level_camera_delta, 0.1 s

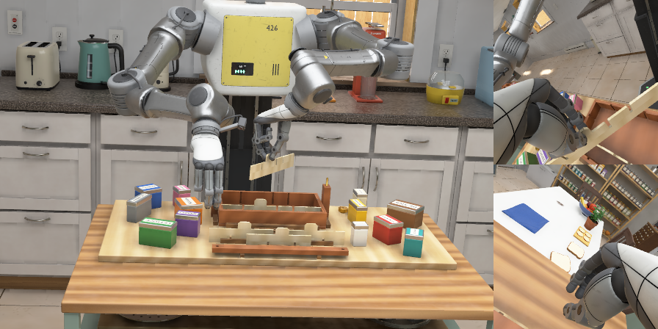R -49 554 1654, 0 100 -7, 8 -7 -99, 15, tips 16 35 134, 25 66 135, 7 66 135, -11 43 71. L 84 512 1928, -8 100 1, 84 7 -53, 0, tips 17 -42 134, 26 -58 135, 6 -56 136, -11 -47 60. Base. Camera 715, 1 27 96, 100 -5 0

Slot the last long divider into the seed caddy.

R500500500500500500501t500500500i500500500m500500500r500500500 L495499511501520499500t501483493i498509497m500509495r500500500 B500500500
